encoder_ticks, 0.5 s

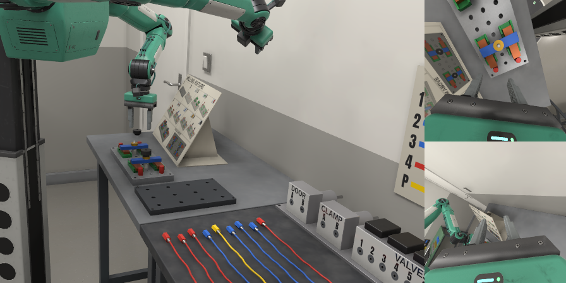R joints 94 32 -99 90 -35 39 -28, 629 42 449, -3 88 -48, 83 -25 -51, 40. L joints 42 67 -103 141 31 -73 -7, 223 267 109, 0 0 -100, -100 3 0, 58. Torso joints 915. Base. Camera 727 -1286 549, -14 95 -29, 98 16 6
3117,2408,919,3074,1650,2488,1735,40,2524,2815,878,3649,2404,1219,1974,58,915,0,0,2048

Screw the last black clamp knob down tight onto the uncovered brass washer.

3117,2407,919,3072,1650,2489,1734,40,2436,3067,878,3634,2356,1446,2138,58,915,0,0,2048
